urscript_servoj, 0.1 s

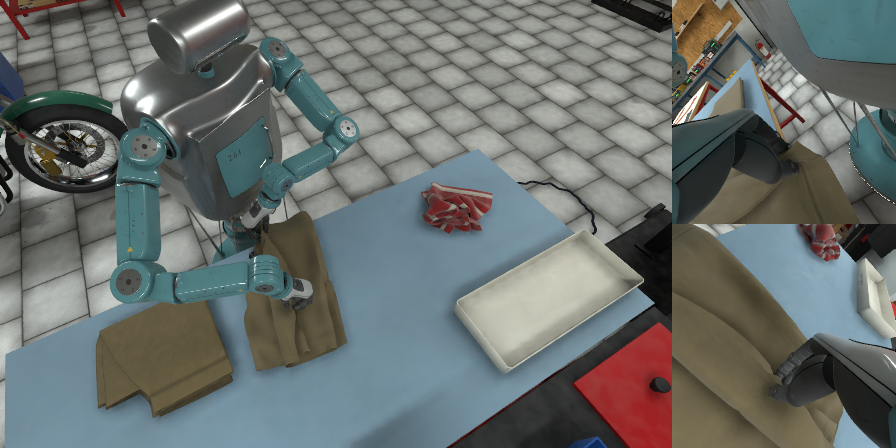R joints 55 49 -53 100 67 -77 -11, 483 -250 30, -19 -24 -95, 59 75 -31, 7, tips 15 35 125, 21 55 126, 4 58 125. L joints 63 5 -86 109 64 -70 -15, 255 -114 30, 4 8 -100, 39 92 9, 0, tips 15 -34 125, 22 -48 125, 4 -49 124. Torso joints 272. Base. Camera 830 -514 956, -35 48 -81, 83 56 -2
servoj([0.9557, 0.8501, -0.9168, 1.7496, 1.1675, -1.3457, -0.1992]) # right
rq_move(237) # right
set_thumb([0.015, 0.035, 0.125]) # right
set_index([0.021, 0.055, 0.126]) # right
set_middle([0.004, 0.058, 0.125]) # right
servoj([1.1029, 0.0848, -1.5003, 1.8978, 1.1117, -1.2218, -0.2538]) # left
rq_move(255) # left
set_thumb([0.015, -0.034, 0.125]) # left
set_index([0.022, -0.048, 0.125]) # left
set_middle([0.004, -0.049, 0.124]) # left
set_torso([0.272])
set_base([0.000, 0.000, 0.0000])

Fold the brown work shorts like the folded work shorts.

servoj([0.9520, 0.8515, -0.9187, 1.7504, 1.1637, -1.3431, -0.1992]) # right
rq_move(255) # right
set_thumb([0.015, 0.042, 0.124]) # right
set_index([0.021, 0.047, 0.124]) # right
set_middle([0.004, 0.053, 0.125]) # right
set_thumb([0.019, -0.065, 0.111]) # left
set_index([0.018, -0.029, 0.115]) # left
set_middle([0.005, -0.042, 0.120]) # left
